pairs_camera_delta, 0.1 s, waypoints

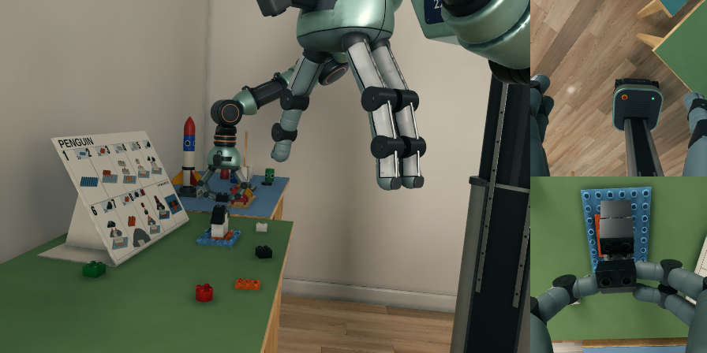R -115 64 1183, -6 99 15, -99 -7 10, 26, tips 0 -23 129, 12 20 130, -12 20 130. L 55 -18 368, -6 99 15, -53 -16 83, 126, tips 0 75 145, 12 -74 147, -12 -74 147. Base. Camera 349, 6 -99 -15

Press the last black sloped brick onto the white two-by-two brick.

R: position x=-3 y=+17 z=+2 rotation rx=+0.0 ry=+0.1 rz=+0.0 grip=-14 thumb thumb_x=+0 thumb_y=+13 thumb_z=-6 index index_x=+0 index_y=-11 index_z=-5 middle middle_x=+0 middle_y=-11 middle_z=-5 | L: position x=+1 y=+0 z=+0 | base forward=+1 left=-1 turn_left=+0.0
